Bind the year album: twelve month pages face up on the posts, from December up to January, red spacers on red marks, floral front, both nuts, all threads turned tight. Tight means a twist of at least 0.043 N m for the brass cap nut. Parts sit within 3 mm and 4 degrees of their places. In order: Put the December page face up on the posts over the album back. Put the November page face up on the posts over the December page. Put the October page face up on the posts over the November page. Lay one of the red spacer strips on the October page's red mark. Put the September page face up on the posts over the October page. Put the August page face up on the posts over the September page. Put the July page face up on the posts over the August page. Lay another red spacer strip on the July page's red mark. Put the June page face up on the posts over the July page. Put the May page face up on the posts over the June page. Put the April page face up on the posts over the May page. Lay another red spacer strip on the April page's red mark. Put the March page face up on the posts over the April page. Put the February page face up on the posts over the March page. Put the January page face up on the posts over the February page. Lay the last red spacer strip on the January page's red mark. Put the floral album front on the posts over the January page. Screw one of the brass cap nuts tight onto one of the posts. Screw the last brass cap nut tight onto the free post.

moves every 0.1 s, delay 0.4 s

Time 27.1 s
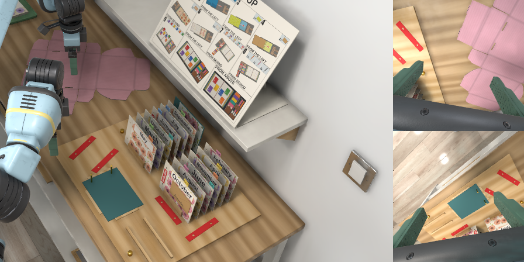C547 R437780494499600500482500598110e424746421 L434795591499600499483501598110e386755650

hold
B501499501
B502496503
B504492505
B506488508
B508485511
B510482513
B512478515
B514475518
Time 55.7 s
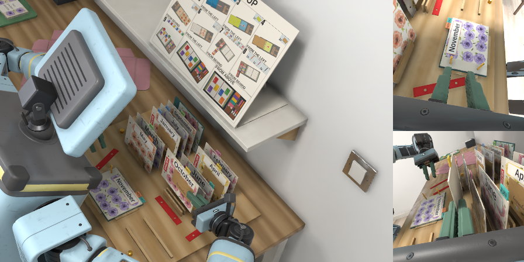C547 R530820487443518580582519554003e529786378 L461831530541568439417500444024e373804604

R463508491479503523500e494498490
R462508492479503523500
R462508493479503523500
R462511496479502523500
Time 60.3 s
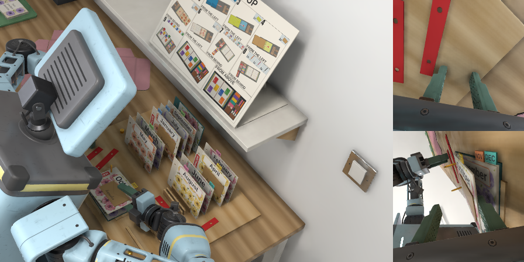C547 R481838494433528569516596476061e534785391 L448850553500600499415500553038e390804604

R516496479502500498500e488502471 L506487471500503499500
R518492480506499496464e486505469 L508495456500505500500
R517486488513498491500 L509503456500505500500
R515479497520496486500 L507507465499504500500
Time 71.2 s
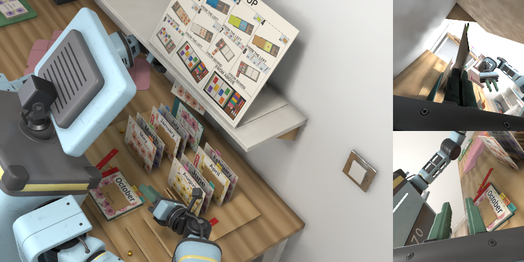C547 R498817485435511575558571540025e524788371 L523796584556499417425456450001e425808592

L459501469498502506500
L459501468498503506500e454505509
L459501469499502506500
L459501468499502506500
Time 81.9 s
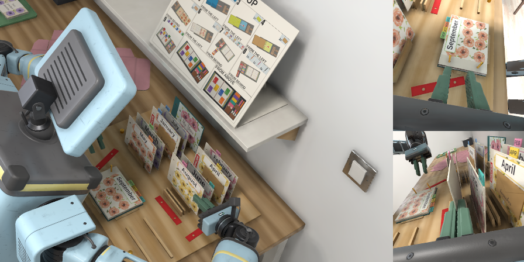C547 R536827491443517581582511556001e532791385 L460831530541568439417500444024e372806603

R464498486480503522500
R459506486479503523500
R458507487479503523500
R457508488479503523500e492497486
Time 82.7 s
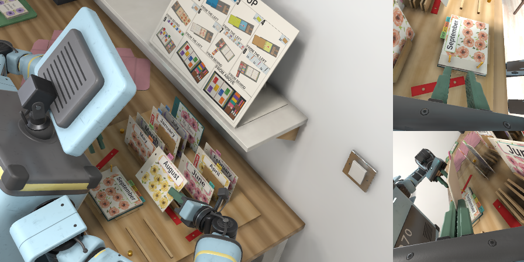C547 R512819483438522575560576527001e525782373 L460831530541568439417500444024e372805603

R461523515481502521500
R469521517485502516500
R479516513490501511500
R490508507495501506500
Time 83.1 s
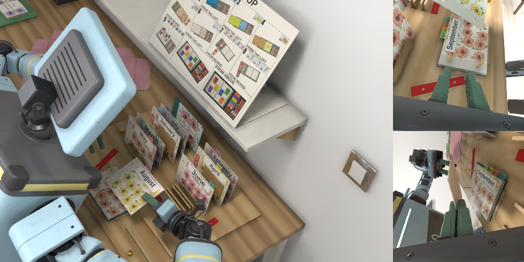C547 R494825483434521572529596499001e526783373 L460831530541568439417500444024e372806603

hold
R500500500
hold
L500500502
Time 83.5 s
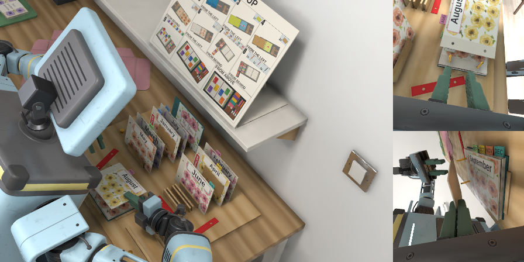C547 R484832489431520570511598483001e531786383 L460831530541568439417500444024e372806603

R498501504 L498500510498500499500
R495501508 L496499521495500498500
R493501509 L494498534493500497500
R493501508 L495498544491500497500
R496503505 L501498548489499496500
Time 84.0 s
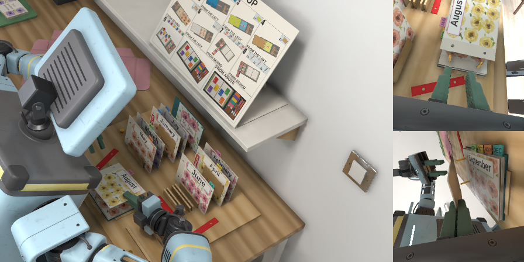C547 R484832489431520570511598483001e531786383 L460831530541567439417500444024e370805603

R499506502 L509499547488499495500
R501507500 L522501542488500495500
R501507500 L533503535489500496500
L540504530489499496500
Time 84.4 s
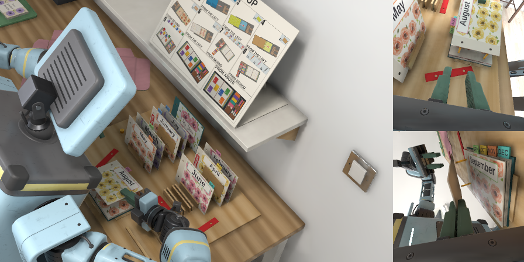C547 R481832493431520570511598483001e533788387 L459830546544558432418496444024e358800601

R500501500 L543504528490499496500e541525502
L543504527490499496500
L543504527490499496500
L543505527490499496500
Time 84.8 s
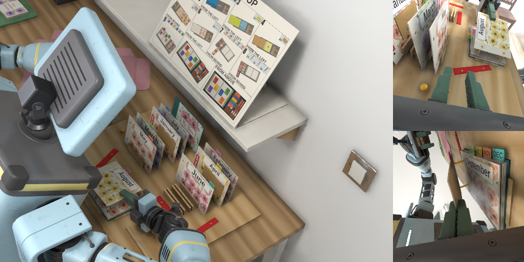C547 R482835493431520570511598483001e533789387 L470831564548542423418492444024e368810601

L541505526490498496500
L533504521492498497500
L523503515495499498500
L512501508
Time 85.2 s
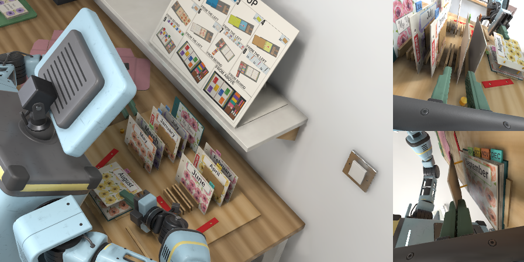C547 R481835493431520570511598483001e533789387 L489832575551526418418488445024e389819599

hold
hold
L500500500
R500501500 L501500499
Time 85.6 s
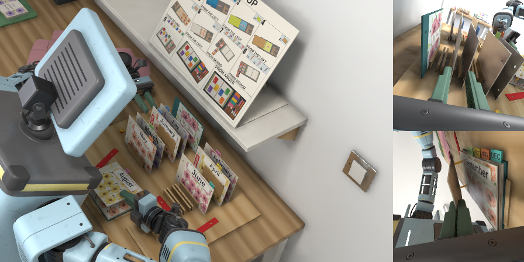C547 R481835493431520570511598483001e533789387 L502834583553515416418485445024e403822596

R499505501497500498500 L505500493
R499508502495500496540 L509500486500500500493
R499506501496500497540 L513500480501500499500
R500503500499500499540 L515499478502500497500e505502498
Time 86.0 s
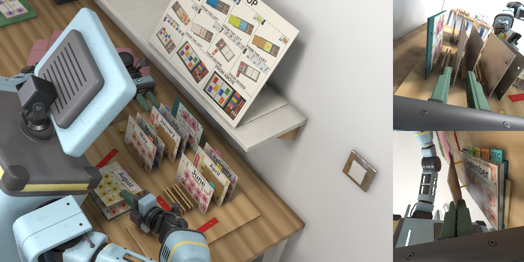C547 R481835493431520570511598483001e533789387 L502834583553516417418485445024e403822596

R500501499500500500527 L513499479502500496500
L510499484502500497483
R500500500 L505500491501500498500
hold
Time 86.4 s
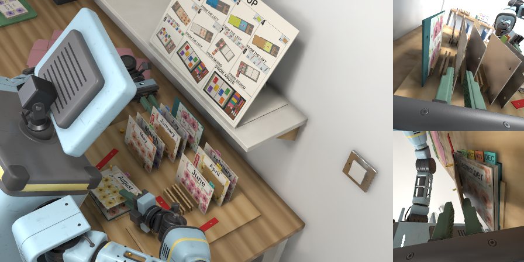C547 R481838493432526569514596478031e534787389 L506834576553516417418486445017e405823595

R500501500
R501500499
R506499492
R512499484
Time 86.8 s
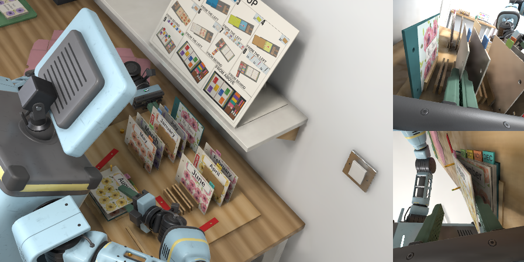C547 R481838493432526569514596478051e534787389 L510833571554515417417491445001e406824594

R516496480502500498500 L500500500
R517492481506499496473
R515485488513498491500
R514478497519497486500 L500498500
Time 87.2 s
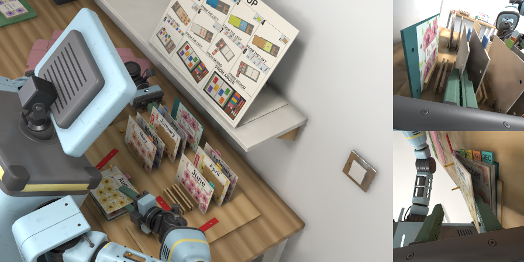C547 R483838491432526569514596478051e532787385 L510833571554515417417491445001e406824594

R512474501523496483500 L500491500
R512473502524496482500 L501481501
R512474501524496483500 L503472503499500502500
R511475501523496484500 L506466505497500504500
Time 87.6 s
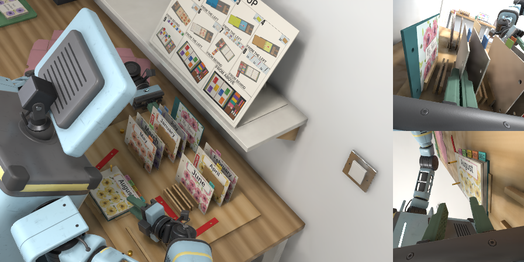C547 R490833484434523571525597491024e527786376 L509833571554515417417491445001e406824594

R509479501519497487500 L509461509492499506500
R507485501514498491500 L511456512487498507500e514481504
R504493501507499495500 L511454515483497508500e515482503
L511455516482497509500e516490498
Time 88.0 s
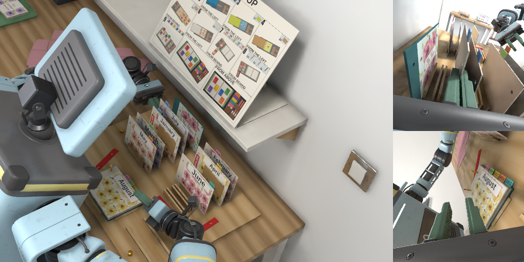C547 R495822485435516574549583525024e525788372 L510824571553516417417489445001e407819596

L509464513485497508500e514496496
R499500500 L507475508489498505500e510498497
L503487504494499502500e505500498
hold
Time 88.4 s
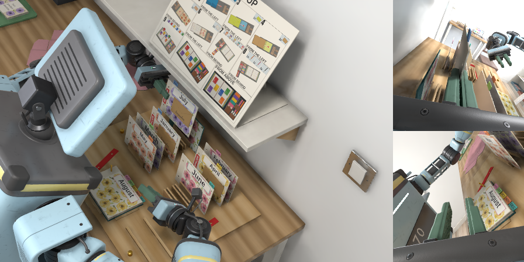C547 R497816485434512575558571540024e524788371 L515805577554506416421468447001e414813597

hold
hold
L492500493500500501500
L481501485499501503500
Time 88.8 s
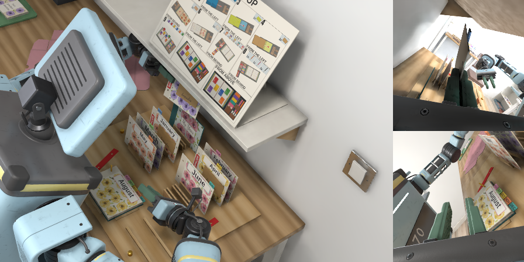C547 R497816485434512575558571540024e524788371 L517796580556498417425456451001e416812596

L469501477499501505500
L461501471499502506500
L458501468498502506500
L458502467498502506500e454498506
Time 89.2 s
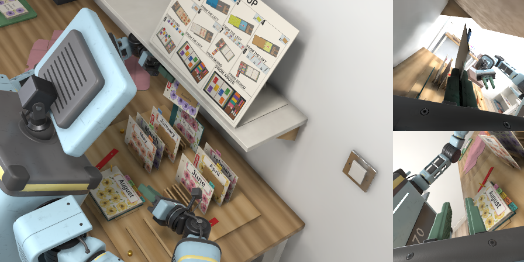C547 R497816485434512575558571540024e524788371 L515797578556499417426455451001e412814597

L459503465498503507500
L463506463499503507500
L472512458498503507500
L481517454498502506500
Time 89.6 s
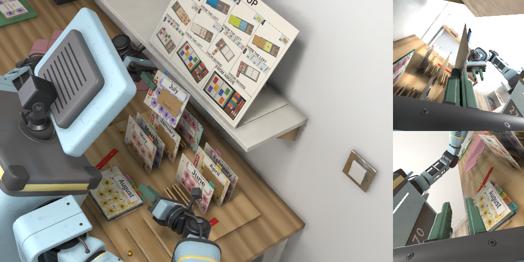C547 R497816485434512575558571540024e524788371 L498797566554502416429447453001e392816600

L487520453498502506500
L489521453499503506500
L489521452499503506500
L489520454499502506500
